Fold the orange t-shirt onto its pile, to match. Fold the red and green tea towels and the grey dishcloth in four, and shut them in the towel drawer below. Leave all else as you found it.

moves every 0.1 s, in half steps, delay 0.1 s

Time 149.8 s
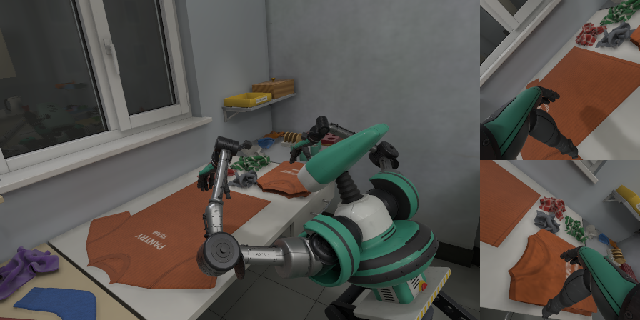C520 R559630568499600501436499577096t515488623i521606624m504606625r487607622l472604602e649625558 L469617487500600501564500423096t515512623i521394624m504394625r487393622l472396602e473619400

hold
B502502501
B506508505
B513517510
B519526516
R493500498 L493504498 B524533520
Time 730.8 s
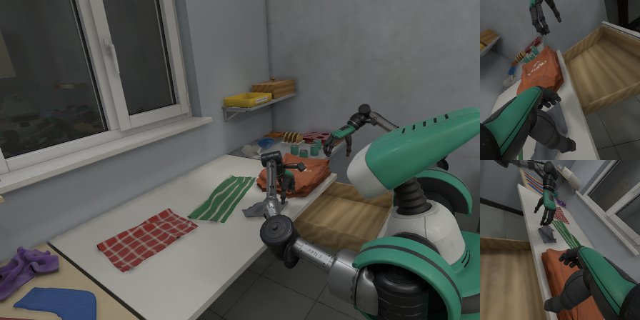C520 R602621566483598497403482484083t515497624i521596626m504596625r487597622l472597606e668611508 L535640512501600502452502412084t515503624i521404626m504404626r487403622l473404607e515620413

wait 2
R503498501500502500500
R504498500
R507498502
R509500501500502500500
R510500503
R511500502500502500500
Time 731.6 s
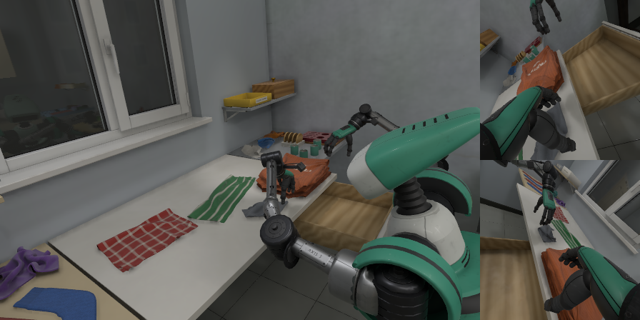C520 R603622566483598497403483485083t515497624i521596626m504596625r487597622l472597606e668612508 L535640512501600502452502412084t515503624i521404626m504404626r487403622l473404607e515620413

R511498502500502500500
R513500501500504500500
R514500503498504501500
R514502503498504501500
R514504503498504501500e507500495
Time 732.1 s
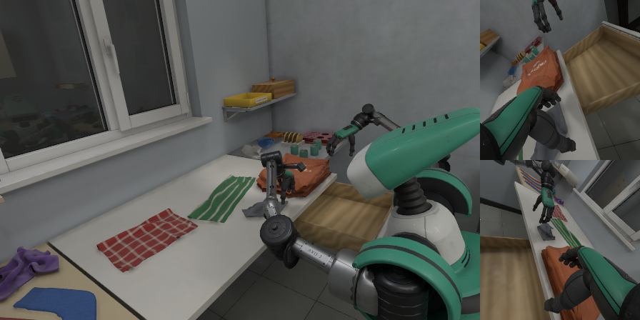C520 R606622567482598497402482488083t515497624i521596626m504596625r487597622l472597606e670612507 L535640512501600502452502412084t515503624i521404626m504404626r487403622l473404607e515620413

R514506503e509500495
R514506503499504503500e507502495
R514508503e507506495
R512510504497504503500
R511510502
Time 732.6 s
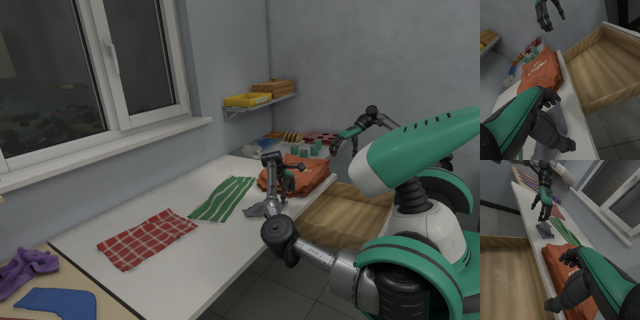C520 R610624568481598496402481491083t515497624i521596626m504596625r487597622l472597606e672613506 L535640512501600502452502412084t515503624i521404626m504404626r487403622l473404607e515619413

R509512501496502501500
R507512502496502501500
R503514501495502504500e502510499
R500514500e501514502
R498514501497500503500e500506500
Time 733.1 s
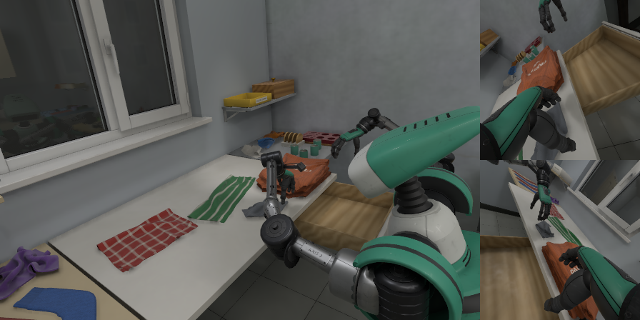C520 R611627569478597493403478494083t515497624i521596626m504596625r487597622l472597606e673616505 L535640512501600502452502412084t515503624i521404626m504404626r487403622l473404607e515620413

R493512498495498504500e498498501
R490512497e498496501
R486514497496498501500e495500504
R482512498497496503500e493498505
R480510497497496503500e491496505
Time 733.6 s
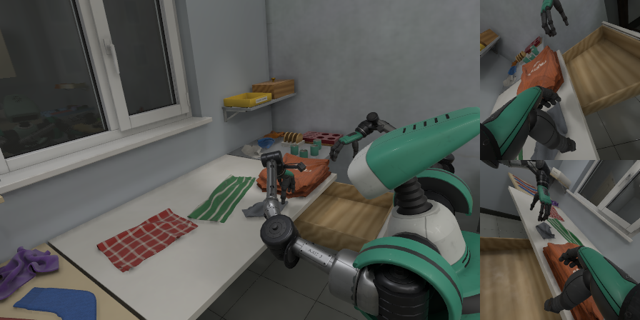C520 R609631568476597489403476493083t515497624i521596626m504596625r487597622l472597606e672615506 L535640512501600502452502412084t515503624i521404626m504404626r487403622l473404607e515620413

R479506495498496501500e491494505
R476504494498496501500e490492506
R474502495498494501500e488490507
R473500497501494502500e488488507
R473498496502494499500e472542517 Le502498499
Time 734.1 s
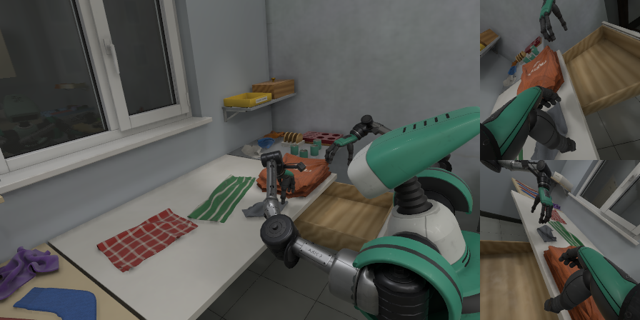C520 R603632567476596486404474489083t515497624i521596626m504596625r487597622l472597606e669613507 L535640512501600502452502412084t515503624i521404626m504404626r487403622l473404607e515619412

R474494495502494499500e472544517 Le500498500
R474496493501494497500e472542517 Le500500500
R472492494502494499500e473534515 Le500500500
R474488495504496499500e479524512 Le500500500
R481486495504496499500e482516509 Le500500500
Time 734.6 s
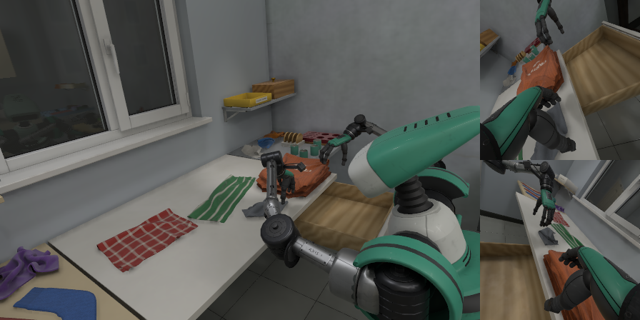C520 R596631567477597487404476484083t515497624i521596626m504596625r487597622l472597606e664614510 L534640512501600502452502412084t515503624i521404626m504404626r487403622l473404607e515619412

R483484494504496499500e483510506
R486484497506498498500e486506508
R487488499505498496500e489498504
R489480498505498496500e493484503
R492484495503498497500e493484505
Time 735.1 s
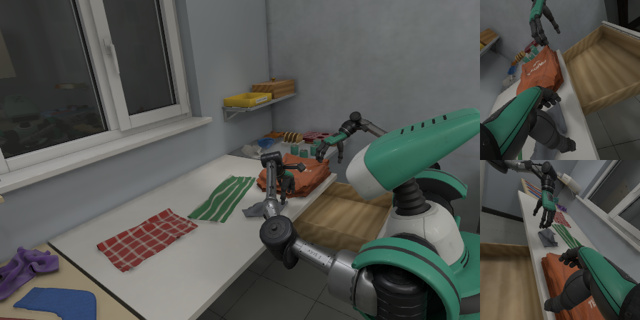C520 R592627566480598490404479480083t515497624i521596626m504596625r487597622l472597606e661614511 L534640513501600502452502412084t515503624i521404626m504404626r487403622l473404607e515619413

R493486498504498499500e495486504
R494486500504498499500e497486503
R496486500506500498500e498488501
R499488498505500496500e498490501
R502488499e497488499 Le500498500
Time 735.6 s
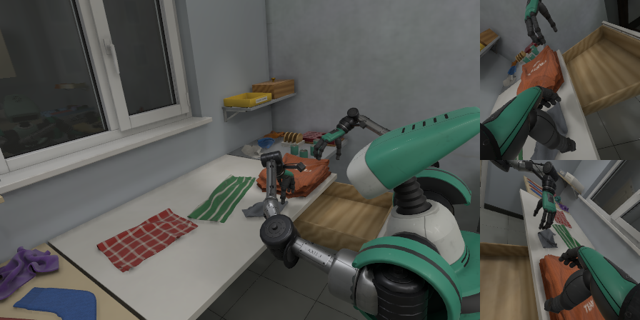C520 R591624566483598494404482479083t515497624i521596626m504596625r487597622l472597606e660611511 L534640512501600502452502412084t515503624i521404626m504404626r487403622l473404607e515619413

R500490500502500499500e496490500
R498492501502500499500e498494501
R498492501e498494501
R502492499502500499500e497494499
Re500496500
